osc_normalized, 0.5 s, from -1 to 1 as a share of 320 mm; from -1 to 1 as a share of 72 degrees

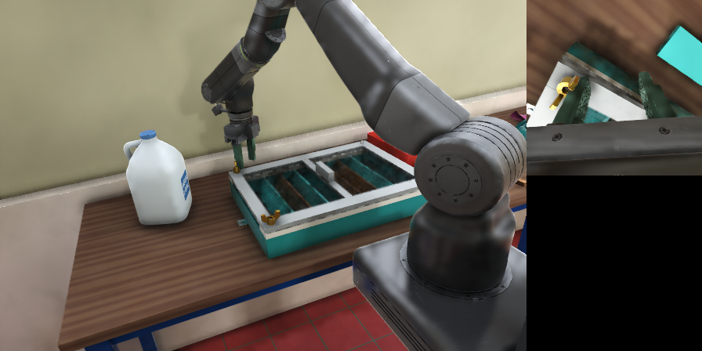R 654 184 95, 0 0 -100, 63 -78 0, 52. Base. Camera -300 420 533, 86 -25 -45, -33 -94 -9

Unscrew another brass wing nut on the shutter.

[-0.021, 0.127, 0.001, -0.001, 0.000, 0.176, 0.06, 0.000, 0.000, 0.000]
